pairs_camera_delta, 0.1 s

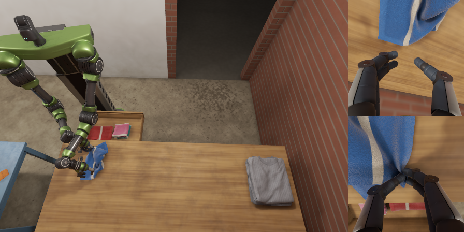R -705 277 1524, 0 58 82, -100 3 -2, 0, tips 0 -10 145, 12 3 147, -12 5 147. L -631 425 1348, 1 63 78, 98 -17 13, 34, tips 0 26 146, 12 -25 146, -12 -25 147. Base. Camera 2293, 0 -46 -89

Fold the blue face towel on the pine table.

R: position x=-5 y=-12 z=+7 rotation rx=-1.2 ry=-0.4 rz=-1.0 thumb thumb_x=+0 thumb_y=+26 thumb_z=-15 index index_x=+0 index_y=-21 index_z=-12 middle middle_x=+0 middle_y=-22 middle_z=-12 | L: position x=-25 y=+1 z=+17 rotation rx=+2.1 ry=+1.8 rz=+2.4 grip=+1 thumb thumb_x=+0 thumb_y=+0 thumb_z=+0 index index_x=+0 index_y=-1 index_z=+1 middle middle_x=+0 middle_y=+0 middle_z=+0 | base forward=+0 left=+0 turn_left=+0.0
